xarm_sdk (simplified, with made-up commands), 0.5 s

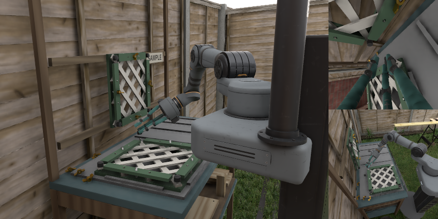R 665 -205 101, 56 65 -51, 50 -76 -42, 27. Base. Camera -196 720 476, 60 -77 -22, -79 -61 -1
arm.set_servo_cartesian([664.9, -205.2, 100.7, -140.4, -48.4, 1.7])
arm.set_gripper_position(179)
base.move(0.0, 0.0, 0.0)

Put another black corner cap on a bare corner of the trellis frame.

arm.set_servo_cartesian([658.9, -200.6, 96.6, -140.1, -48.1, 4.9])
arm.set_gripper_position(142)
